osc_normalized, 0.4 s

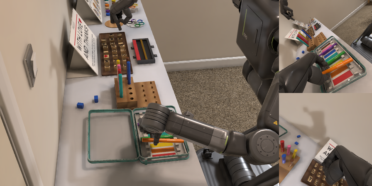R 564 -252 252, 0 0 -100, 100 5 0, 0, tips 21 44 80, 18 47 124, 6 44 75, -10 40 67, -22 39 60. L 464 253 63, -3 0 -100, -5 100 0, 10, tips 14 -34 124, 23 -59 126, 6 -59 125, -11 -43 56, -22 -42 51. Base. Camera 573 1014 851, -6 -79 -61, -100 8 -1

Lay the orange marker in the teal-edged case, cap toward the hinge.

[0.000, 0.000, 0.000, 0.000, 0.000, 0.000, 1.00, 0.000, 0.000, 0.000, 0.000, 0.000, 0.000, 0.000, 0.000, 0.000, 0.000, 0.000, 0.000, 0.000, 0.000, 0.000, 0.002, 0.000, -0.107, -0.015, 0.068, 0.072, 1.00, 0.000, 0.000, 0.000, 0.000, 0.000, 0.000, 0.000, 0.000, 0.000, 0.000, 0.000, 0.000, 0.000, 0.000, 0.000, 0.000, 0.000, 0.000]
